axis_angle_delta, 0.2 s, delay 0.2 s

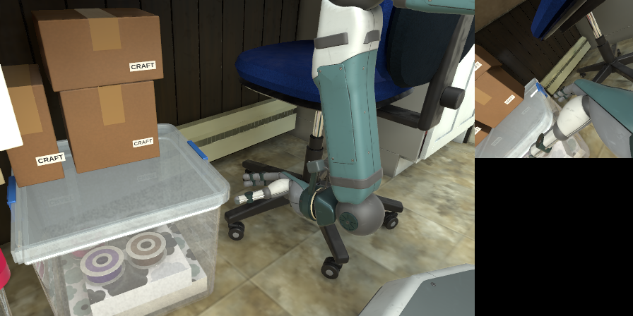R 504 -226 339, 97 12 -20, 8 -98 -20, 96, tips 16 -12 123, 21 105 124, 4 106 126. Camera 376 372 741, 21 -85 -48, -97 -25 3

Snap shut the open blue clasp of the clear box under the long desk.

position: -2.8 2.6 0.3; rotation: -0.22 -0.72 0.66 1.3; thumb: 0.0 0.0 0.0; index: 0.0 0.0 0.0; middle: 0.0 0.0 0.0
